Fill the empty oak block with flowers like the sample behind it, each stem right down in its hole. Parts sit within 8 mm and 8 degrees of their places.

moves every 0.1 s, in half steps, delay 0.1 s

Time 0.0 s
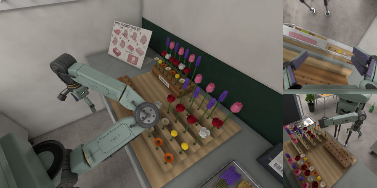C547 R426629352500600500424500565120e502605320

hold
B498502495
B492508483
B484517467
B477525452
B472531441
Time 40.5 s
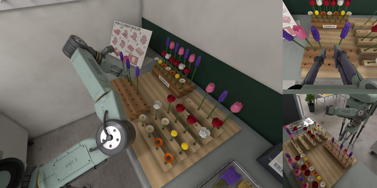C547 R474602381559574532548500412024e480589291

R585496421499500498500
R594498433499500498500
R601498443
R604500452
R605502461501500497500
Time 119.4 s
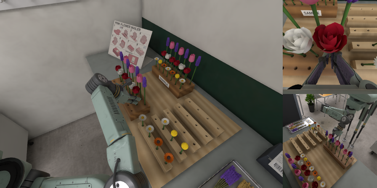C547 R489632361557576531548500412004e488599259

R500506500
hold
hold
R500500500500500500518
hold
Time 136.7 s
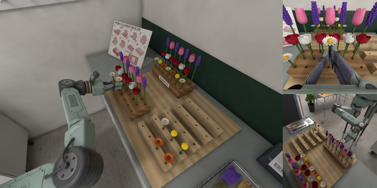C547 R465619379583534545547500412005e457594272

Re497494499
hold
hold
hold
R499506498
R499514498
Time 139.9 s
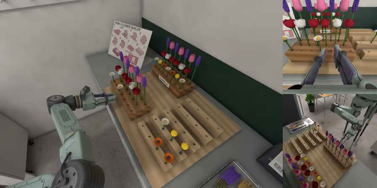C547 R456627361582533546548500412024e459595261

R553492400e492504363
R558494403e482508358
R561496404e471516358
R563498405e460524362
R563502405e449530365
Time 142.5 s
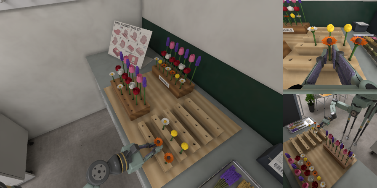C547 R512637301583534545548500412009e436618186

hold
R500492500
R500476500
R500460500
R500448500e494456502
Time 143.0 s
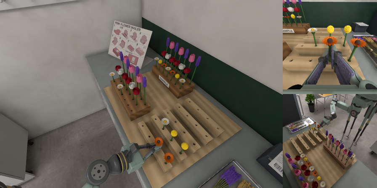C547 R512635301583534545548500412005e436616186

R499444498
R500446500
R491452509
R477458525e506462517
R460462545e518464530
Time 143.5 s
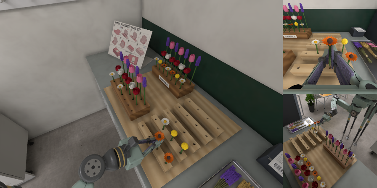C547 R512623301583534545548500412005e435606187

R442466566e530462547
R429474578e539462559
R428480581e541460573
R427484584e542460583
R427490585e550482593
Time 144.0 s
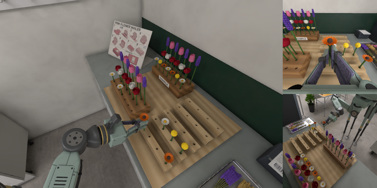C547 R496613318583534545548500412005e443596200

R425492586e554500604
R426494588
R428494587e539494618
R427496590e534504628
R433502590
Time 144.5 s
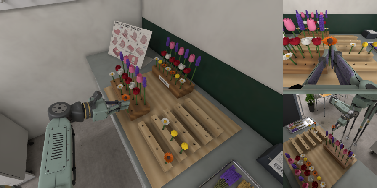C547 R477611341583534545548500412005e455592228

R434502594
R438502592
R443506595
R455510597
R466516600
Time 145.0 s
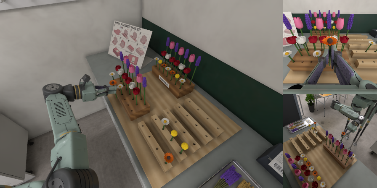C547 R460612366583534545548500412005e457590262

R484522590
R503526577
R517528558
R526526533
R523518513
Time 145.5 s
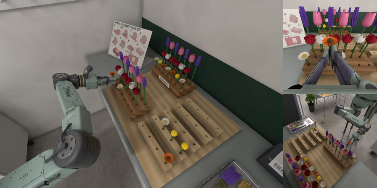C547 R456617388583534545547500412005e452593284

R514508504
hold
hold
hold
R501506497
R499516498
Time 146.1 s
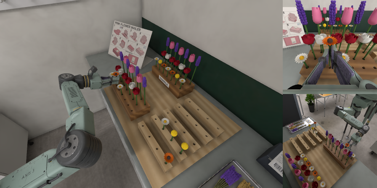C547 R460620391583534545548500412005e453595284

R500528500
R501538502
R500546500
R500552500
R500544500e502514506
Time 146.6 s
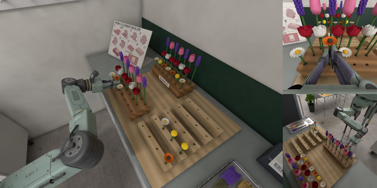C547 R460628391583534545548500412005e454599285

R500534500
R500516500
hold
R500500500
hold
R500500500500500500518
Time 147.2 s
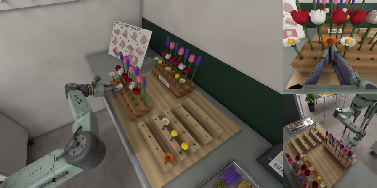C547 R460635391583534545548500412005e454601286

hold
hold
hold
hold
hold
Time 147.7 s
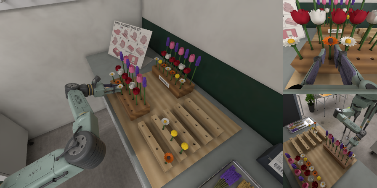C547 R460635391583534545548500412024e454601286

R497498499
R483494493
R465488484
R453480472
R454474456
R469470439
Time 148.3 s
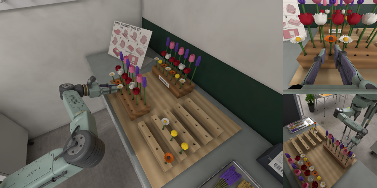C547 R453633387583533546548500412024e454600286

R487472422
R511476408
R530482399
R545486396e521490379
R554490396e514494367
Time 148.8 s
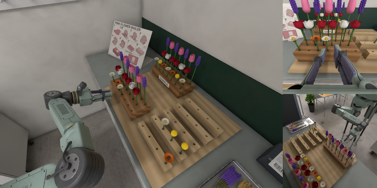C547 R450626369582533546548500413024e458595269

R559492400e505502363
R561496404e496510362
R563496405e485516360
R563496405e473522362
R563498405e462528361
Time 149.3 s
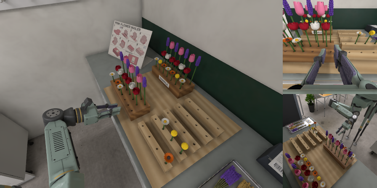C547 R467624340582534545548500412024e458597232

R565500404e449530361
R563502405e439532373
R560504402e428536379
R557506401e420540387
R554508402e415536402
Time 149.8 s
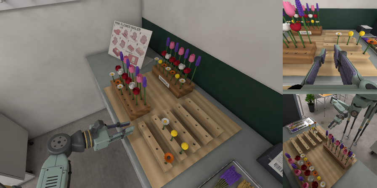C547 R483624314583534545548500412024e443605196

R555514399e412540413
R558518403e414536425
R564524413e426528443
R568528427
R571532447
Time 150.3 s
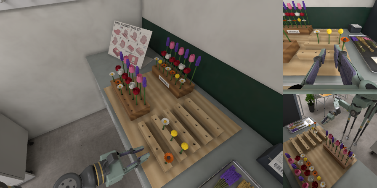C547 R498628288583533545548500412024e421614174

R568532475
R566530503e534518520
R559526525e548512530
R543520528
R526510521
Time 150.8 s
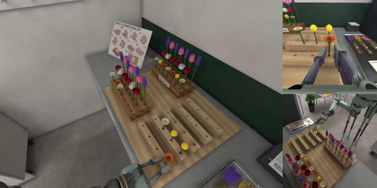C547 R517636283582534545548500412024e423620176

R512502511
hold
hold
hold
R500500500500500500482
hold
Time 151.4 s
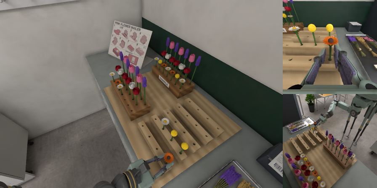C547 R520637286583534545548500412024e427622178

hold
hold
hold
hold
R500492500
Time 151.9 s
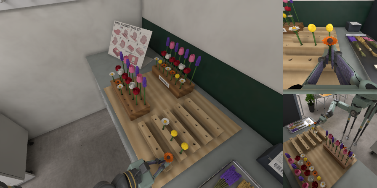C547 R520638286583534545548500412005e427622178

R500476500
R500460500
R500448500e496454499
R498444501e494446502
R497448499
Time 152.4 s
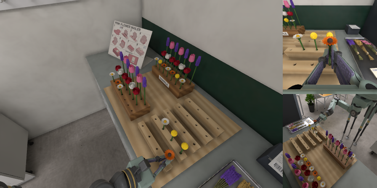C547 R520628286583534545548500412005e427616179

R494454508
R483460525
R469468546
R458474563e532478533
R448480577e539472542
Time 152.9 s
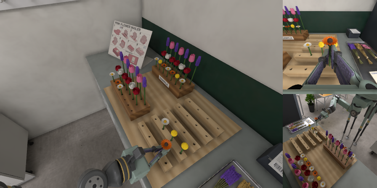C547 R516618291583534545548500412005e429607181

R440484585e545468552
R437488590e551470563
R437492590e552470573
R438496592e553472582
R437500595e551472590
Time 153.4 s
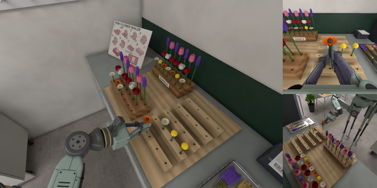C547 R499614316583534545548500412005e441599196

R439502594e548472598
R437504597e544472607
R443506593e539482611
R442508597e543510623
R444510597e537518623
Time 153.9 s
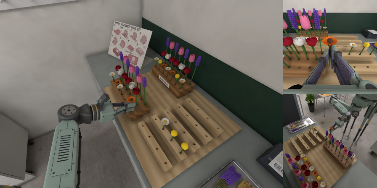C547 R483615342583534545548500412005e453592223

R449514593
R456512589
R465514579
R477514565
R489514548
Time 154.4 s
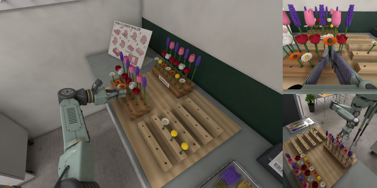C547 R472619365583534545548500412005e459594253

R497508528
R498504513
hold
hold
hold
R499506498
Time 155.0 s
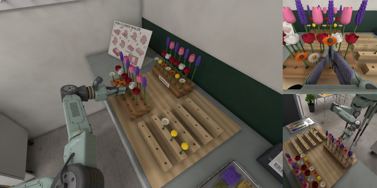C547 R471620371583534545548500412005e459595261

R499512498
R499526498
R500536500
R501546502e504516505
R500550500e503516508
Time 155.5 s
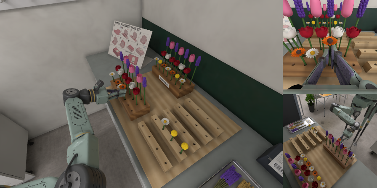C547 R471626370583534545548500412005e460598262

R500544500
R500534500
R500518500
hold
hold
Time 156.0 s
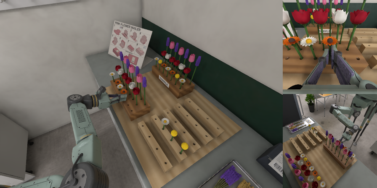C547 R471635371583534545548500412005e461602263

R500500500500500500518
hold
hold
hold
hold
hold
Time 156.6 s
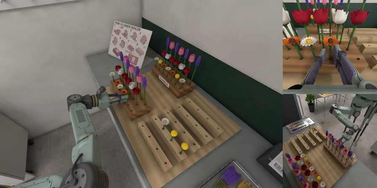C547 R471635371583534545548500412024e461602263

R492498494
R475492487
R461484479
R455480473
R464478461
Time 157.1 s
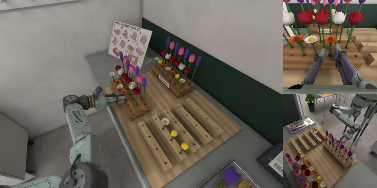C547 R466633368583533546548500412024e460601263

R483478449
R504480431e499484433
R526484420e496486406
R545490413
R561496412
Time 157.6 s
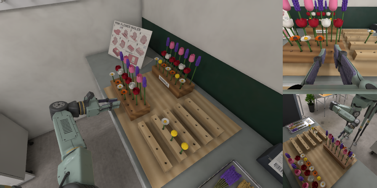C547 R463628353583533545548500412024e460597248

R573500416
R580504423e471520381
R588508428e465522389
R592512434e464526405
R594514441e466528425
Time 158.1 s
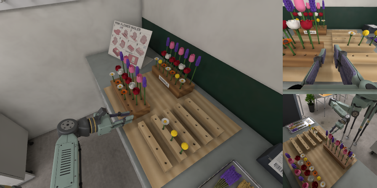C547 R483628331583534545548500412024e454601215

R601516447e471528438
R599520463e482528460
R597522480e496524487
R587524502e511518513
R571522523
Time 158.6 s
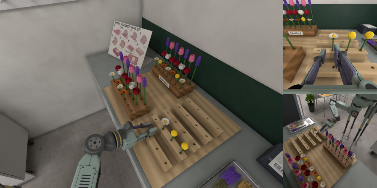C547 R506632319583534545548500412024e448609202

R552518529
R535516524
R518506515
R505502509
hold
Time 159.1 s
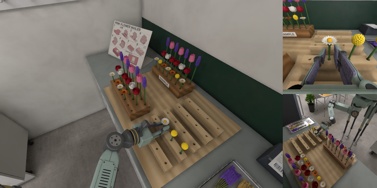C547 R522637324583534545548500412024e452613208

hold
hold
R500500500500500500482
hold
hold
hold
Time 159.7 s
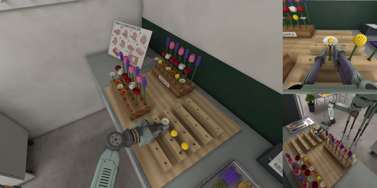C547 R522637324583534545548500412017e453613208

hold
hold
R500490500
R500476500e497476503
R500460500
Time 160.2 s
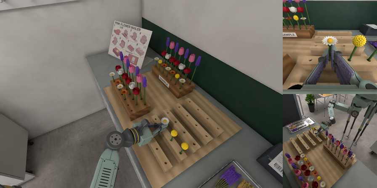C547 R522636324583534545548500412005e452612208

R500448500
R500446500
R500446500
R489456506e494464506
R473466515
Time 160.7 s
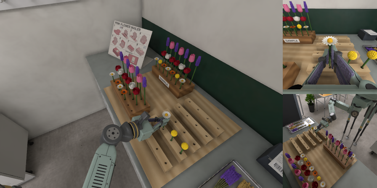C547 R522623324583534545548500412005e451604209

R456474527
R441482539
R429490547e511478539
R420496552e514478548
R417502553e516480554
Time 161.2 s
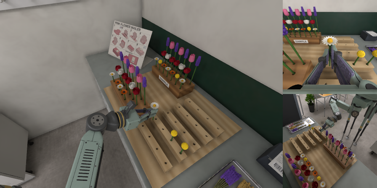C547 R507618334583533545548500412005e452597214

R417504553e516482560
R420508550e515484563
R429508545
R443508538
R459506528
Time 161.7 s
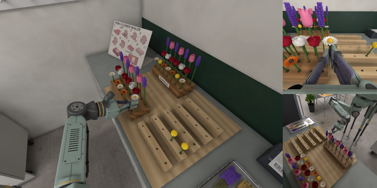C547 R486619347583533545548500412005e456593230

R472504518
R488502508
hold
hold
hold
R500508500
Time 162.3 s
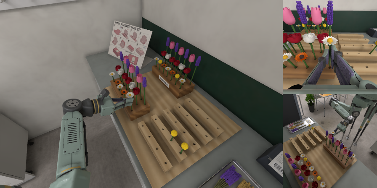C547 R482620350583534545548500412005e457592236

R500516500
R500526500
R500538500
R498546501e507518508
R500552500e506516506
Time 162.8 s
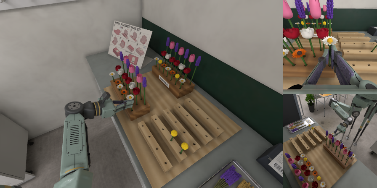C547 R482625350583533545548500412005e458595237

R500546500
R500532500
R500516500
R500506500
hold
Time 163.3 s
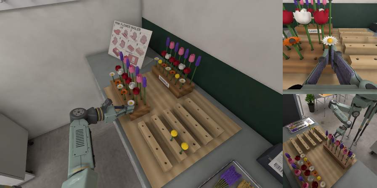C547 R482635350583533545548500412005e460599238

hold
R500500500500500500518
hold
hold
hold
hold
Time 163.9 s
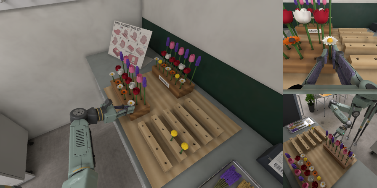C547 R482635350583533545548500412016e460599238

hold
R490498495
R475492487
R464486480
R458482474
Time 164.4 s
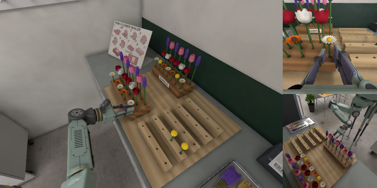C547 R479634349583533545548500412024e459599238

R463478466e490480478
R478480453e484480459
R499482441
R520486432
R540490425
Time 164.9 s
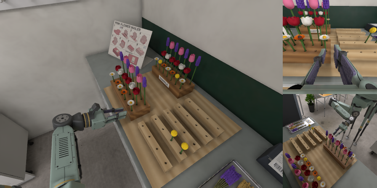C547 R472630338583533545548500412024e456595228

R558496422e455512391
R573500423
R583504426
R591508432e452528421
R594510439e460522444
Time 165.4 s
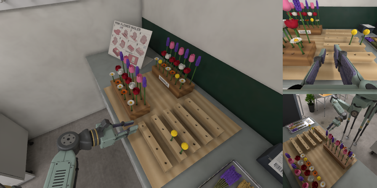C547 R488629318583534545548500412024e445600200

R598514446e471524457
R596516459e486522477
R596518472e500520494
R585518489e512514511
R574520507
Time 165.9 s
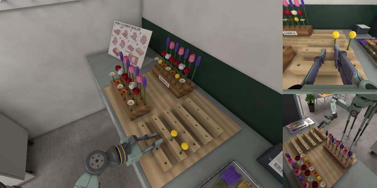C547 R514632305583534545548500412024e438606191

R565518523
R549516528
R529510524
R516506516e515502520
hold
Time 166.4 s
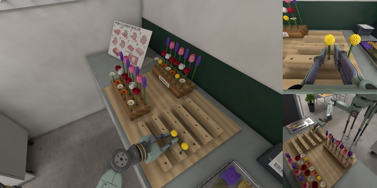C547 R528636308583534545548500412024e445610197

hold
hold
hold
R500500500500500500482
hold
hold
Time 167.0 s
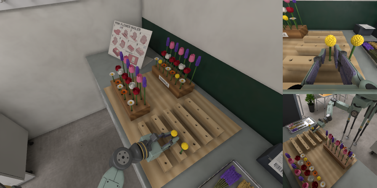C547 R530637310583533545548500412023e446610198

hold
hold
hold
R500498500
R500484500
